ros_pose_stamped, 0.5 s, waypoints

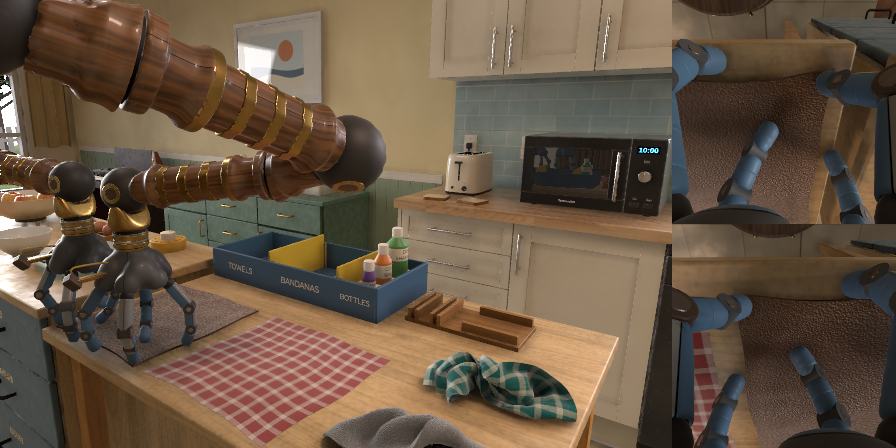R 367 47 22, 0 0 -100, 70 71 0, 58, tips 0 -55 179, 82 0 179, 0 23 179, -82 0 179. L 360 234 22, 0 0 -100, -71 70 0, 57, tips 0 54 178, 82 0 179, 0 -22 179, -82 0 179. Base. Camera -69 -758 437, 77 60 -23, 62 -79 0
right_pose: {position: {x: 0.3671, y: 0.0470, z: 0.0219}, orientation: {x: 0.378, y: 0.926, z: -0.001, w: 0.000}}
right_gripper: {position: 0.0577}
right_thumb: {thumb_x: 0.0000, thumb_y: -0.0545, thumb_z: 0.1792}
right_index: {index_x: 0.0819, index_y: -0.0001, index_z: 0.1791}
right_middle: {middle_x: 0.0002, middle_y: 0.0228, middle_z: 0.1789}
right_ring: {ring_x: -0.0817, ring_y: 0.0002, ring_z: 0.1792}
left_pose: {position: {x: 0.3596, y: 0.2344, z: 0.0216}, orientation: {x: 0.388, y: -0.922, z: 0.000, w: 0.002}}
left_gripper: {position: 0.0570}
left_thumb: {thumb_x: 0.0000, thumb_y: 0.0543, thumb_z: 0.1785}
left_index: {index_x: 0.0819, index_y: 0.0000, index_z: 0.1789}
left_middle: {middle_x: 0.0000, middle_y: -0.0223, middle_z: 0.1790}
left_ring: {ring_x: -0.0817, ring_y: 0.0000, ring_z: 0.1791}
base: {forward: 0.0000, left: 0.0000, turn_left: 0.000}

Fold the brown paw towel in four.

right_pose: {position: {x: 0.3669, y: 0.0462, z: 0.0150}, orientation: {x: 0.379, y: 0.926, z: -0.001, w: 0.000}}
right_gripper: {position: 0.0552}
right_thumb: {thumb_x: 0.0000, thumb_y: -0.0481, thumb_z: 0.1791}
right_index: {index_x: 0.0814, index_y: -0.0001, index_z: 0.1797}
right_middle: {middle_x: 0.0002, middle_y: 0.0225, middle_z: 0.1790}
right_ring: {ring_x: -0.0819, ring_y: 0.0002, ring_z: 0.1794}
left_pose: {position: {x: 0.3595, y: 0.2348, z: 0.0151}, orientation: {x: 0.388, y: -0.922, z: 0.000, w: 0.001}}
left_gripper: {position: 0.0572}
left_thumb: {thumb_x: 0.0000, thumb_y: 0.0545, thumb_z: 0.1785}
left_index: {index_x: 0.0816, index_y: 0.0000, index_z: 0.1789}
left_middle: {middle_x: 0.0000, middle_y: -0.0219, middle_z: 0.1792}
left_ring: {ring_x: -0.0813, ring_y: 0.0000, ring_z: 0.1790}
base: {forward: 0.0000, left: -0.0001, turn_left: 0.000}
